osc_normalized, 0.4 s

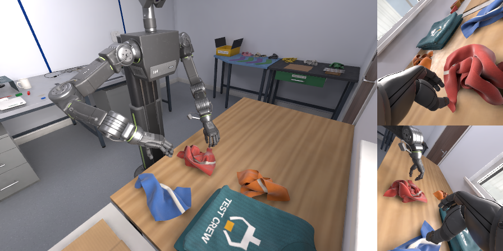R 469 -368 962, 11 14 -98, 63 76 17, 60, tips 12 3 104, 18 75 105, 3 75 105, -11 76 102, -22 74 92. L 488 -71 835, 1 -2 -100, -91 42 -2, 23, tips 12 -22 104, 18 -57 105, 3 -57 105, -10 -58 102, -23 -60 92. Base. Camera 886 -680 1412, -55 63 -54, 76 64 -3

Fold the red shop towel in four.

[0.000, 0.000, 0.000, 0.000, 0.000, 0.000, -0.48, 0.000, 0.000, 0.000, 0.000, 0.000, 0.000, 0.000, 0.000, 0.000, 0.000, 0.000, 0.000, 0.000, 0.000, 0.000, -0.004, 0.012, 0.006, 0.012, 0.018, 0.412, 0.09, 0.003, 0.029, 0.000, 0.000, -0.032, 0.000, 0.000, -0.034, 0.000, 0.000, -0.034, 0.000, 0.001, -0.033, 0.000, 0.000, 0.000, 0.000]
